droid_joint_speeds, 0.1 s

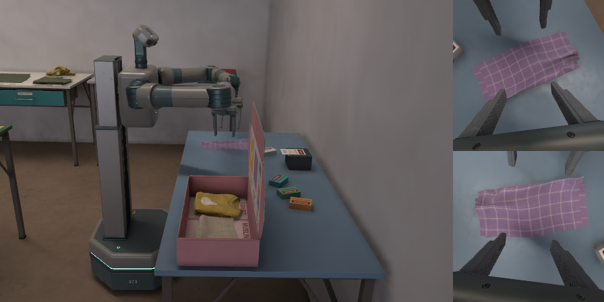R joints 97 31 -95 122 -88 80 14, 496 -73 93, 4 10 -99, 97 -22 2, 87. L joints 88 40 -88 114 -79 69 -31, 529 70 93, -7 -42 -91, -98 22 -2, 86. Torso joints 616. Base. Camera 405 -2135 752, 5 94 -34, 100 -4 3

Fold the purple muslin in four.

[-0.12, -0.04, -0.01, -0.19, 0.01, -0.04, -0.67, 0.28, -0.12, 0.01, -0.03, 0.19, -0.28, -0.26, 0.64, 0.28, 0.000, 0.000, 0.000, 0.00]
